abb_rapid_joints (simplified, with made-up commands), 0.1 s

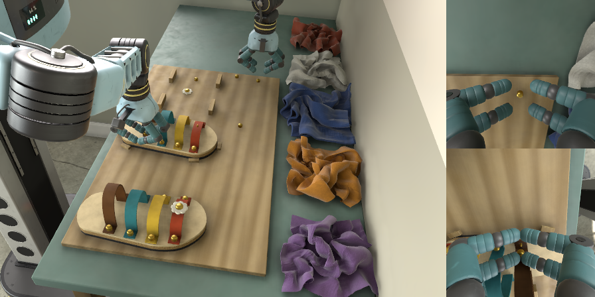R joints 90 29 -115 124 -105 70 107, 316 -61 48, 0 0 -100, -99 16 0, 0, tips 19 -7 108, 19 7 107, -19 8 109, -19 -9 109. L joints 81 43 -101 68 -90 71 25, 562 309 33, 0 0 -100, 100 0 0, 20, tips 18 18 109, 19 -18 109, -19 -18 109, -19 18 109. Torso joints 703. Base. Camera 569 -697 663, -7 72 -69, 99 14 4
T_ROB_R: MoveAbsJ [90.3,29.0,-114.6,124.2,-104.5,69.8,107.1], v10, fine, tool0;
T_ROB_R: g_MoveTo 0.0;
T_ROB_R: Set_thumb [18.6,-7.4,107.6];
T_ROB_R: Set_index [18.6,6.7,107.4];
T_ROB_R: Set_middle [-18.6,8.4,108.7];
T_ROB_R: Set_ring [-18.6,-8.6,108.6];
T_ROB_L: MoveAbsJ [81.1,43.4,-101.2,67.7,-89.7,71.2,25.0], v10, fine, tool0;
T_ROB_L: g_MoveTo 20.3;
T_ROB_L: Set_thumb [18.4,18.4,108.6];
T_ROB_L: Set_index [18.6,-18.1,109.1];
T_ROB_L: Set_middle [-18.6,-17.9,108.9];
T_ROB_L: Set_ring [-18.6,17.9,108.9];
Set_torso [702.6];
Set_base [0.0,0.0,0.0];

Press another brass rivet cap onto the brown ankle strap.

T_ROB_R: MoveAbsJ [90.0,29.1,-115.0,124.3,-105.2,69.6,107.2], v20, fine, tool0;
T_ROB_R: Set_thumb [18.6,-4.7,106.4];
T_ROB_R: Set_index [18.6,2.9,105.0];
T_ROB_R: Set_middle [-18.6,2.9,105.1];
T_ROB_R: Set_ring [-18.6,-3.1,105.1];
T_ROB_L: g_MoveTo 20.9;
T_ROB_L: Set_thumb [18.4,18.3,108.5];
T_ROB_L: Set_index [18.6,-18.4,109.3];
T_ROB_L: Set_middle [-18.6,-18.2,109.1];
T_ROB_L: Set_ring [-18.6,18.2,109.1];
Set_base [0.0,0.1,0.0];
